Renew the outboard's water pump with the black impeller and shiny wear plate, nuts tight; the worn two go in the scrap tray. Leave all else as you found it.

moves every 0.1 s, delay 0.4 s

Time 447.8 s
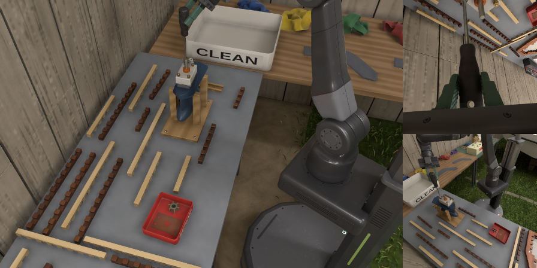C548 R488669530435567463549500413032e580607476

R501498500499511500500
R501498500499509500500
R500498500500508499500
R500498500500508499500
R501498500499508500500
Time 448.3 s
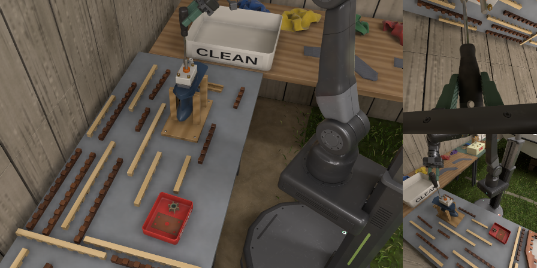C548 R488669531427566484521500402032e585603468

R501498500499509500500
R500498500499509500500
R500498500500509500500
R500498500500509500500
R500498500499508500500
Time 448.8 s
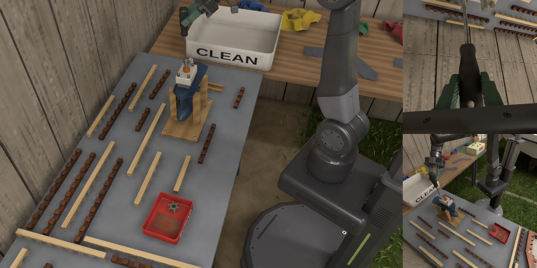C548 R488669531426566492510500401032e587602464

R501498500499508500500
hold
hold
R500498500499500500500
R500498499500498500500
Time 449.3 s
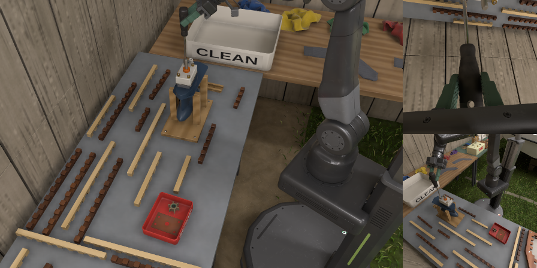C548 R488669531425566501499500400032e589601461

R501496499500498500500
R501495499
R501494499
R501491499
R501487499
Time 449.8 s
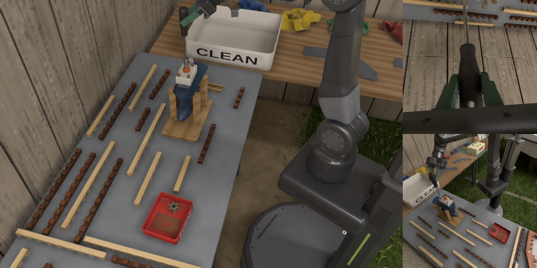C548 R487668531426567501499499400032e589601462

R500483499500499499500
R493477498500495495500
R487473495500492490500
R489476488501490487500
R496482480502488487500
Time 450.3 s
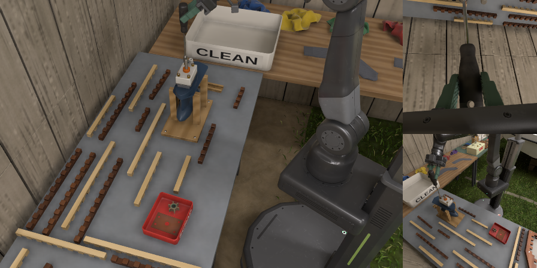C548 R487664531425567500499499400032e589601461

R502497472502488486500
R505512465503487485500
R507525458504485484500
R510533453505484482500
R513538451507484482500
